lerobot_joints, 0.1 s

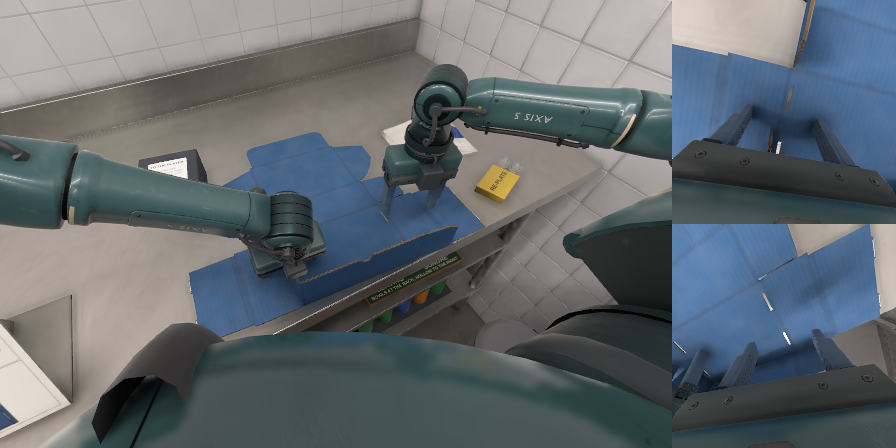R joints 66 69 -75 114 -100 85 -124, 398 -311 86, 0 3 -100, -21 -98 -3, 75. L joints 94 -6 -122 93 -110 62 -71, 411 -74 17, 34 0 -94, 0 -100 0, 85. Torso joints 487. Base. Head -24 51. Camera 97 -30 509, 57 -26 -78, -41 -91 0
{"right_j1.pos": 66.0, "right_j2.pos": 69.0, "right_j3.pos": -75.0, "right_j4.pos": 114.0, "right_j5.pos": -99.7, "right_j6.pos": 85.4, "right_j7.pos": -123.5, "right_grip.pos": 69, "left_j1.pos": 93.8, "left_j2.pos": -6.2, "left_j3.pos": -121.8, "left_j4.pos": 93.3, "left_j5.pos": -109.8, "left_j6.pos": 62.5, "left_j7.pos": -70.9, "left_grip.pos": 77, "t1.pos": 486.8, "forward.pos": 0.0, "left.pos": 0.0, "turn_left.pos": 0.0, "pan.pos": -24.2, "tilt.pos": 51.2}

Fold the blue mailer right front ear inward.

{"right_j1.pos": 65.0, "right_j2.pos": 80.1, "right_j3.pos": -71.4, "right_j4.pos": 120.3, "right_j5.pos": -91.4, "right_j6.pos": 82.7, "right_j7.pos": -107.4, "right_grip.pos": 58, "left_j1.pos": 92.7, "left_j2.pos": -7.0, "left_j3.pos": -122.9, "left_j4.pos": 91.9, "left_j5.pos": -110.7, "left_j6.pos": 62.0, "left_j7.pos": -70.7, "left_grip.pos": 77, "t1.pos": 485.9, "forward.pos": 0.0, "left.pos": 0.1, "turn_left.pos": 0.0, "pan.pos": -24.2, "tilt.pos": 51.2}
